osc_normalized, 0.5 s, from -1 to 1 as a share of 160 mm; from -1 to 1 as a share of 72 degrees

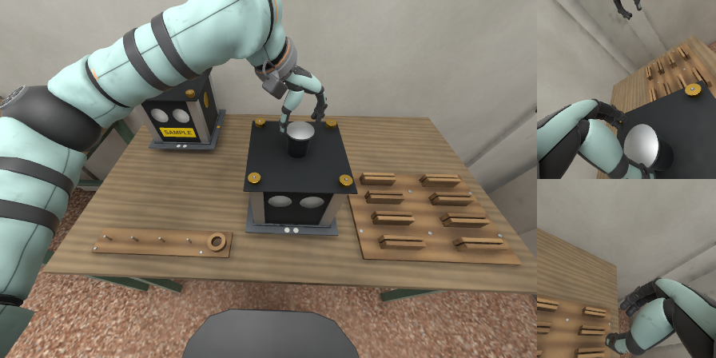R 442 -418 1122, 0 0 -100, 82 -57 0, 36, tips 12 15 104, 17 64 105, 4 64 105. L 498 -51 1061, -1 -1 -100, -50 87 0, 66, tips 13 0 104, 18 -79 105, 3 -79 105. Base. Head 2 42. Camera 176 1 1300, 60 3 -80, 3 -100 -1

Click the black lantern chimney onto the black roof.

[0.000, 0.000, 0.000, 0.000, 0.000, 0.000, 0.11, 0.000, 0.000, 0.000, 0.000, 0.000, 0.000, 0.000, 0.000, 0.000, -0.011, -0.001, 0.026, 0.006, -0.006, 0.000, -0.34, 0.000, -0.049, 0.000, 0.000, 0.058, 0.000, 0.005, 0.052, 0.000, 0.000, 0.000, 0.000, 0.000, 0.000]
